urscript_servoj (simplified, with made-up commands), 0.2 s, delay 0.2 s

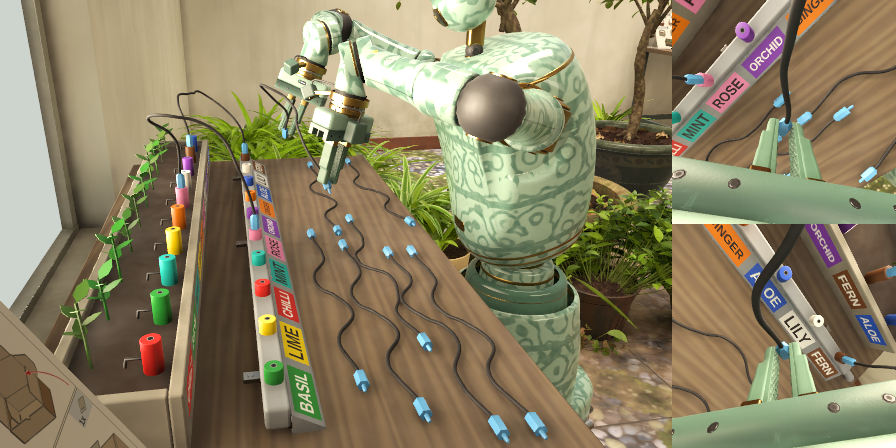R joints 137 28 -98 109 123 -100 46, 560 -83 143, 38 0 -92, 84 -41 35, 13. L joints 131 53 -93 122 129 -108 47, 517 213 117, 26 -1 -97, -80 -56 -21, 13. Torso joints 137. Base. Camera 689 1225 437, -17 -91 -37, -98 18 1
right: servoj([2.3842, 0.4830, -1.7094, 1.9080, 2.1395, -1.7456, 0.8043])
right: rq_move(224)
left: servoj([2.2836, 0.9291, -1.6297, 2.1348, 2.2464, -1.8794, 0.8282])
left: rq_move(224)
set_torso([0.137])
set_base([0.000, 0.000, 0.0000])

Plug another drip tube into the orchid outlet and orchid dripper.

right: servoj([2.3583, 0.4814, -1.6770, 1.9255, 1.9638, -1.5868, 1.0420])
right: rq_move(254)
left: servoj([2.1686, 1.0014, -1.5389, 2.1347, 2.0199, -1.6533, 0.8175])
left: rq_move(254)
set_base([0.000, 0.000, 0.0001])
